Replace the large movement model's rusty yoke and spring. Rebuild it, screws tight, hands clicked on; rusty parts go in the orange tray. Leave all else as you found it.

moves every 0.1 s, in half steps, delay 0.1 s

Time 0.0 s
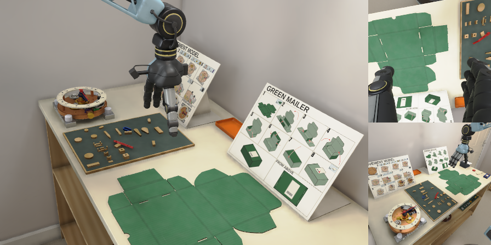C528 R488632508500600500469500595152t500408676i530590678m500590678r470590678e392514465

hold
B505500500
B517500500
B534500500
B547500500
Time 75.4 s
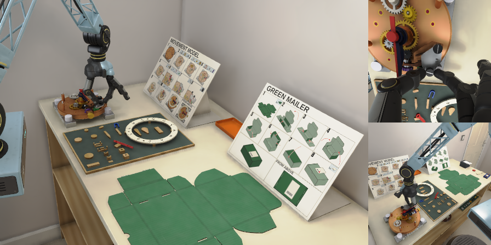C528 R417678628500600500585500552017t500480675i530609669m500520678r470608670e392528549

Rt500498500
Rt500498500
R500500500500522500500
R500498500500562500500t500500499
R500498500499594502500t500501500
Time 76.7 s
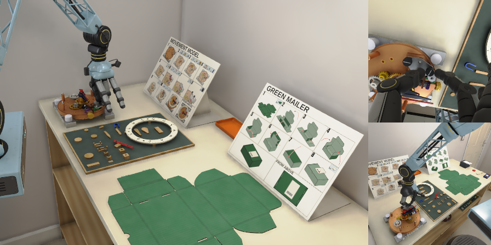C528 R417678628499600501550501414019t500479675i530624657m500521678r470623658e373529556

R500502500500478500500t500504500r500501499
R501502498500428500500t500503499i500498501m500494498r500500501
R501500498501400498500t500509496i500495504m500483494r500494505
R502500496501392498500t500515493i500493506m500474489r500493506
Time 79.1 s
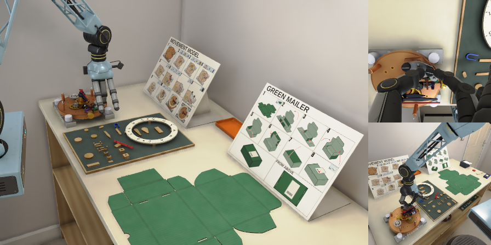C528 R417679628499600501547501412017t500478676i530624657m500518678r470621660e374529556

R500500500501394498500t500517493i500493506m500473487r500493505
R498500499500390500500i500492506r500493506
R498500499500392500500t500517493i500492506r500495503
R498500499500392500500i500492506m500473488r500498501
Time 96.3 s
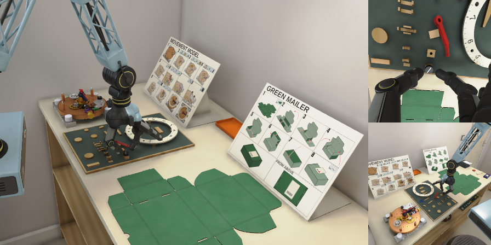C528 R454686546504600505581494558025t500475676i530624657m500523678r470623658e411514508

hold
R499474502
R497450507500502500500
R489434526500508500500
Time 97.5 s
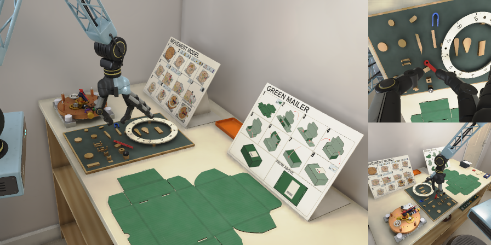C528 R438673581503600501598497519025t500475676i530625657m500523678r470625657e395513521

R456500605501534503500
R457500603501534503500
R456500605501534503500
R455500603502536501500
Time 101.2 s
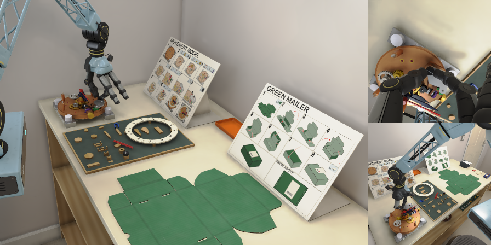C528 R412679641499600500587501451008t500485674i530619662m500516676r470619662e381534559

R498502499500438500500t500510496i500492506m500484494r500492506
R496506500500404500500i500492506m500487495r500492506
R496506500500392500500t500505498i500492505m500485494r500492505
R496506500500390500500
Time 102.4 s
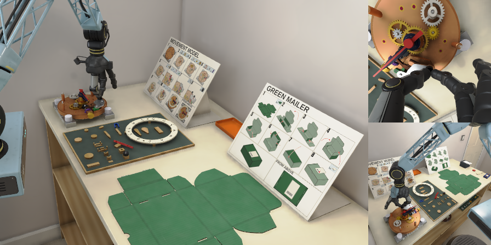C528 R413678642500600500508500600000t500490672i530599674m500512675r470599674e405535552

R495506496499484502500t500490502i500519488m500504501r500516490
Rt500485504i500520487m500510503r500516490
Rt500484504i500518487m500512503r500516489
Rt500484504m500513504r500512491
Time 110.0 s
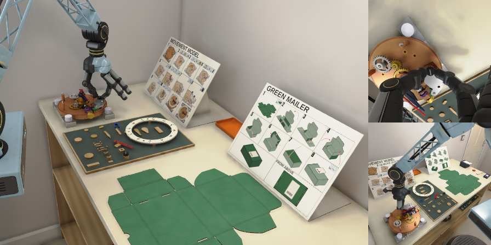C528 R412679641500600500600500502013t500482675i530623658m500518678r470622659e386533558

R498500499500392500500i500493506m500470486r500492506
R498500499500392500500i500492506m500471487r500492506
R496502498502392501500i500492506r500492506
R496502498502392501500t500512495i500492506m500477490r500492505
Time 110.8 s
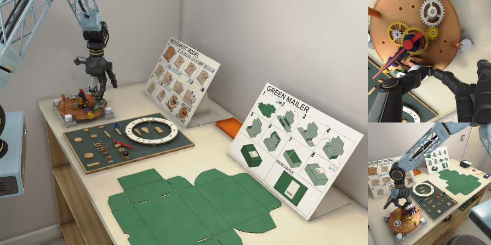C528 R413678641500600501508499600012t500482675i530607670m500517678r470605672e405535552

R496500498t500499500i500504498m500501500r500505497
R496500498500498500500
hold
Rt500499500m500500499
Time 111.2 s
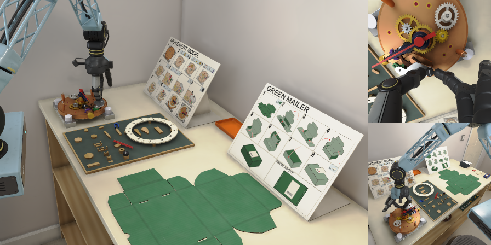C528 R412678641500600501500499600016t500480675i530611668m500519678r470610669e406536552

Rt500496500m500503500
Rt500495500
Rm500503500
R501500498500516500500t500498500i500505496r500506496
R501500498500552500500i500509493r500510493
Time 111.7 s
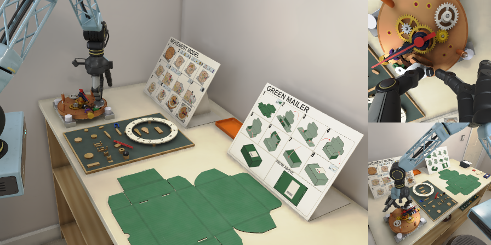C528 R412678641500600500503500600023t500476675i530611668m500522678r470610668e406536552

R500500500500586500500i500509493r500512491
R500498500500602500500i500509493r500509493
R500498500500604500500i500508493r500506495
R500498500500604500500
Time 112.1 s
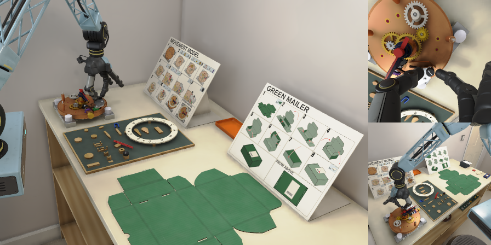C528 R412679641500600500563500577024t500476675i530620661m500523678r470623659e398534554

R498498499500606500500r500502498
R500500500500608500500i500504496
R500500500500608500500
R500500500500606500500t500502501i500503497m500497500
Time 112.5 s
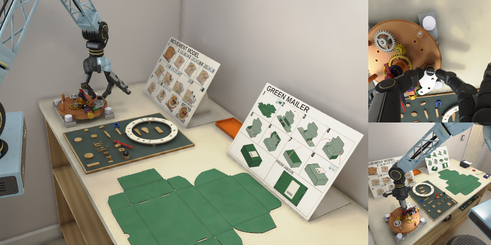C528 R412679641500600501599500513024t500476675i530622660m500523678r470622659e388533557

R500498500500606500500t500504501m500495500
R500498500500598500500m500495500
R500500500500562500500t500505500m500494500
R500502500500514500500t500506500m500499500
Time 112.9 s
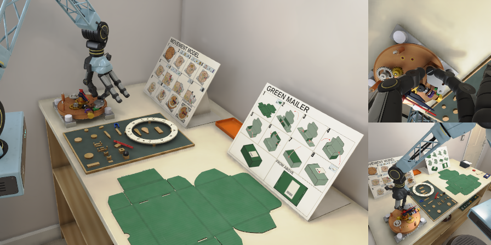C528 R412678641500600501587501451017t500479676i530621660m500520679r470622659e380533559

R500502500500456500500t500503499i500503498m500494498r500502498
R498502499500414500500t500509496i500499500m500484493r500499501
R501502498500394500500t500514493i500496503m500474488r500496504
R499502497500390500500t500516493i500492506m500472487r500492506
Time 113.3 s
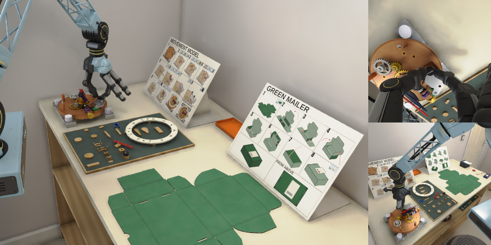C528 R412679641500600500600500496012t500482675i530620660m500518678r470620661e386533558

R498502499500392500500t500516493i500492506m500472487r500491507
R498502499500392500500i500492506r500492506
R498502499500392500500i500492505r500492505
R498502499500392500500i500492505m500474488r500494504
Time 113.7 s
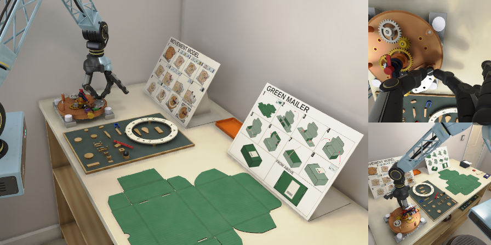C528 R413679641500600500575500566011t500483675i530611667m500518677r470610669e395534555

R498502499500394500500t500511496i500492505m500479492
R498502499499396502500t500507497i500492505m500485494r500497502
R498502499499402502500t500504498i500497502m500490497r500499500
R498502499501436503500t500502499i500502499m500496499
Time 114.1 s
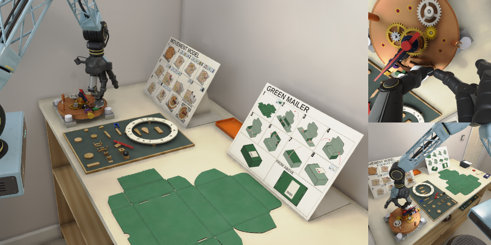C528 R413678641500600500512500599013t500482675i530603673m500518678r470605671e404535552

R496500498502480501500t500501500i500505497m500500499r500502499
R496500498500538500500t500501500m500501500
R496500498497580501500t500499500
R497500501499602502500m500500499
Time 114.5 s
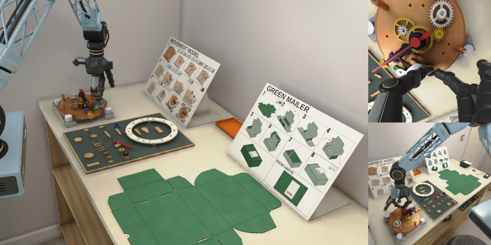C528 R412678641500600500526500597016t500481676i530607670m500520678r470608670e402535553

R500500500500604500500t500497500m500502500
R501500498500604500500t500496500m500502500
R500500500500606500500t500497500m500502500
R502500501500608500500t500499500
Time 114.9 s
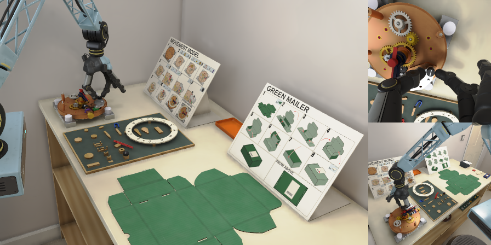C528 R412679641499600500584501554021t500478676i530607670m500522678r470608670e393534555

R500498500500608500500i500501499r500501499e459498513
R500498500500608500500t500501500i500517487m500499500r500517486
R501500498498606499500t500504500m500495500
R500500500498604499500t500504500m500492500
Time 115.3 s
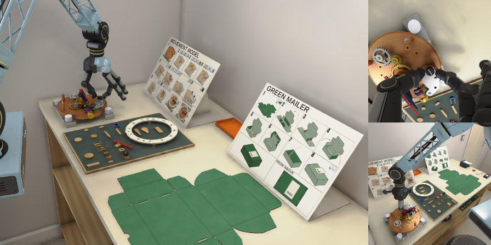C528 R412679641499600500596501472018t500479676i530621659m500521678r470621660e385533558

R499500502500574500500t500504500m500496500r500506495
R500500500500530500500t500502500m500499500
R499502497500472500500t500504498i500499501m500491496r500498502
R498502499501424498500t500511496i500495504m500481492r500494505
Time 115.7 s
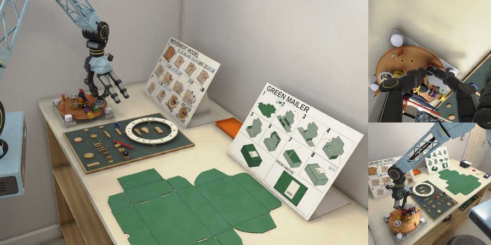C528 R412679641499600500590501457015t500481676i530624657m500520678r470624657e381534559

R501502498501398498500t500517493i500493506m500472487r500493506
R500500500500392500500t500516493i500492506r500492506
R498502499500392500500t500516493i500492506r500492506
R498502499500392500500i500492506m500475489r500492506
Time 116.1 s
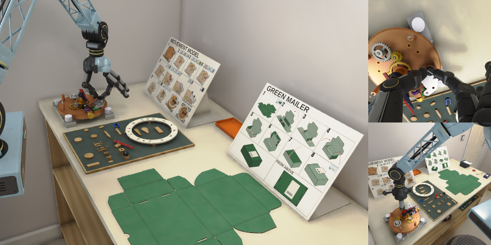C528 R412679641500600500596500528012t500483675i530616664m500518677r470616664e390533556

R498502499500392500500t500512495i500492505m500478491r500492505
R500502500499392502500t500510496i500492505m500481492r500492505
R498502499499392502500t500507497i500492505m500485494r500492505
R498502499501394503500
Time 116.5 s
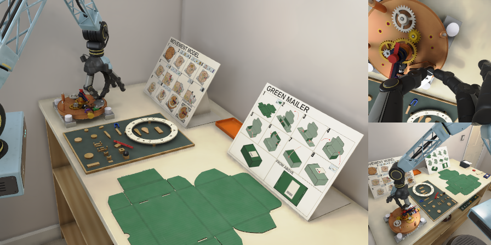C528 R413678641500600500550500587012t500483675i530606670m500518677r470606670e400534554

R497502501502398501500i500498502m500486495r500498501
R497502501500426500500t500503499i500501499m500494498r500501499
R496500500500466500500t500501500i500503498m500500501r500503498
R496500498499520502500t500499500m500501500
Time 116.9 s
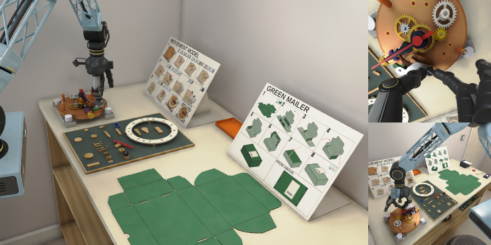C528 R413678641500600500501500600014t500481675i530606670m500519678r470606670e406536552

R496500498499568502500m500501500
R498502499500598500500m500501499
R500500500500604500500t500498500m500501500
R501500498500604500500t500497500m500502500
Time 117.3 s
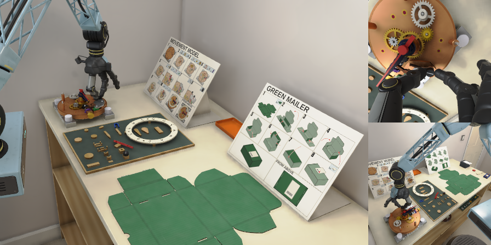C528 R412679641500600500554500584017t500481675i530607670m500521678r470607670e399534554

R500498500500606500500
R500500500500608500500
R500498500500608500500
R500500500500606500500i500513491r500514490
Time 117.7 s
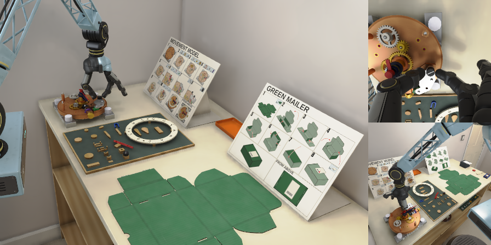C528 R412679641499600501597501524021t500478675i530607670m500522678r470607670e389533556

R499498502500606500500t500503500i500518487m500496500r500518487
R500500500498608499500t500504500m500495500
R500500500498586499500
R500502500500544500500t500504501m500495500
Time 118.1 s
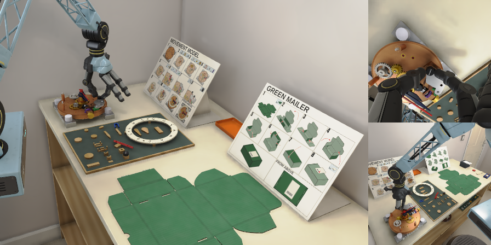C528 R412678641499600500589500455016t500481675i530624658m500520678r470624658e380534559

R500502500500488500500t500502499m500494498
R501502498500436500500t500508496i500494505m500483493r500495505
R499502497500404500500t500515493i500493506m500475488r500493506
R499502497500392500500t500516493i500493506m500473487r500493506
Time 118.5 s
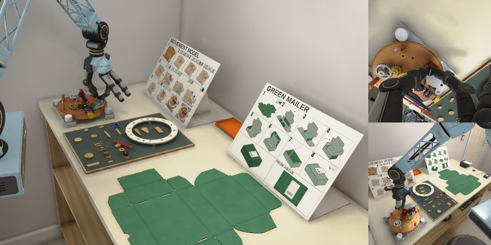C528 R412679641500600500599500485013t500482675i530621660m500518678r470621660e384533558

R498502499500390500500i500492506m500473488r500492506
R498502499500390500500i500492506r500492506
R498502499502392501500i500492506r500492506
R498502499502392501500i500492505r500492505
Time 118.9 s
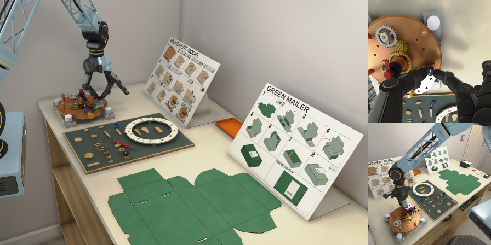C528 R412679641500600500582500557012t500483675i530612667m500518677r470612667e393534555

R498502499500392500500i500492505r500492505
R498502499500394500500i500492505r500493504e557512485
R498502499499396502500i500492504r500493504
R498502499499414502500t500508497i500497501m500485494r500498501
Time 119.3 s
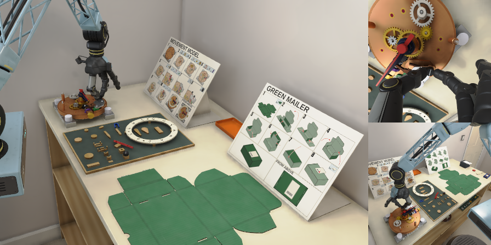C528 R413678641500600500522500598012t500483675i530603673m500518677r470603672e404535552

R497502501500452500500t500501500i500503498m500498500r500503498
R496500498500484500500t500499500i500506497m500501500
R496500498
Rt500499499m500500499
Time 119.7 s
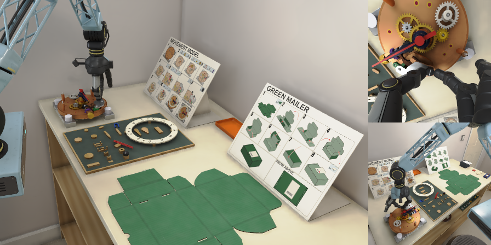C528 R413678641500600500500500600016t500481675i530606671m500520678r470606671e407536551

Rm500500499
Rt500497500m500502500
R500500500500506500500m500502500
R500500500500538500500
R500500500500574500500i500502498r500503499
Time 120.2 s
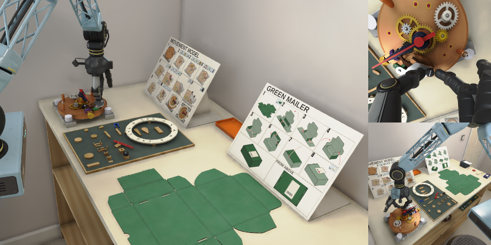C528 R412679641500600500509500600020t500479675i530606671m500522678r470606671e406536552

R500498500500598500500t500498500i500510493r500510493
R501498498500604500500t500497501i500514490r500513491
R501498498500604500500i500513490r500507494
R500500500500604500500i500510492r500507494
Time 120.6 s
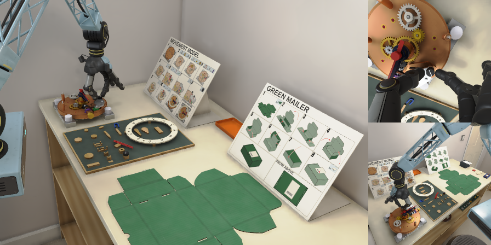C528 R412678641499600500572500570022t500477675i530618662m500522678r470616664e397534554

R499500502500606500500r500506495
R500498500500608500500r500507494
R500498500500608500500t500501500i500502498r500506495
R500498500500606500500t500504500m500496500
